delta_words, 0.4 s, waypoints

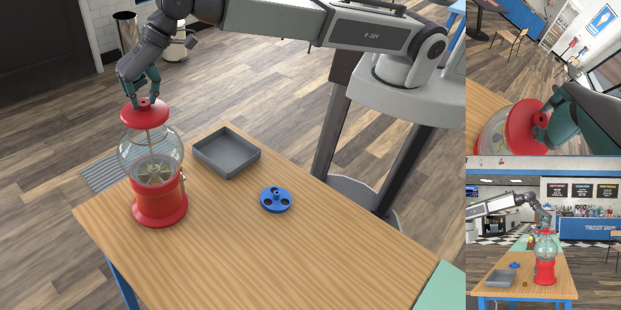R -193 448 649, 0 100 0, -80 0 -60, 8, tips 15 26 122, 15 65 123, 7 32 71, -8 28 65, -17 31 57. Base. Camera 835, 2 68 73, 100 -3 0

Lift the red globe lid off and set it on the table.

R right 11 up 21 near 58 cw 2 close 8t503516495i502488497m500500499r500501498l500500501
